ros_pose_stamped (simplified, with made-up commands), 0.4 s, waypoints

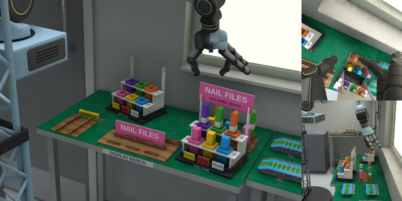R 721 -311 1019, 29 3 -96, 42 -90 10, 69, tips 0 -55 176, 30 119 162, 0 38 178, -30 125 157. Camera -756 -957 1605, 78 48 -41, 53 -85 2
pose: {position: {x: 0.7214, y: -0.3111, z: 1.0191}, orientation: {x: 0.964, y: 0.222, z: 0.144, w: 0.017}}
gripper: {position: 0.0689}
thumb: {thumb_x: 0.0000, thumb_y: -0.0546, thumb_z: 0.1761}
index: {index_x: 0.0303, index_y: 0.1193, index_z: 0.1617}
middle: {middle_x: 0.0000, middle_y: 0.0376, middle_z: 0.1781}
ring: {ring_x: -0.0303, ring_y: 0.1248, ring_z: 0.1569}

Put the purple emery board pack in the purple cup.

pose: {position: {x: 0.7224, y: -0.3694, z: 0.9891}, orientation: {x: 0.976, y: 0.127, z: 0.174, w: 0.022}}
gripper: {position: 0.0433}
thumb: {thumb_x: 0.0000, thumb_y: -0.0383, thumb_z: 0.1761}
index: {index_x: 0.0303, index_y: 0.1245, index_z: 0.1565}
middle: {middle_x: 0.0000, middle_y: 0.0261, middle_z: 0.1781}
ring: {ring_x: -0.0303, ring_y: 0.1245, ring_z: 0.1568}
